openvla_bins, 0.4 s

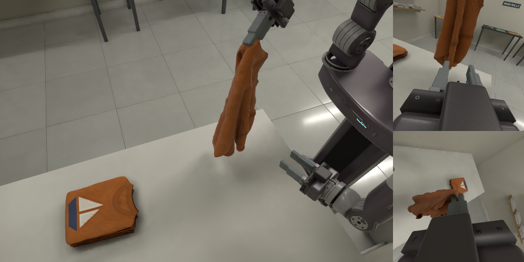R 132 -217 606, -53 84 10, -70 -37 -61, 2. L 277 87 740, -63 -54 56, 77 -52 37, 40. Base. Camera 1732, 0 -58 -82

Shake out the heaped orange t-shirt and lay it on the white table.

128 128 128 128 128 128 0 127 129 128 128 128 128 110 128 128 128
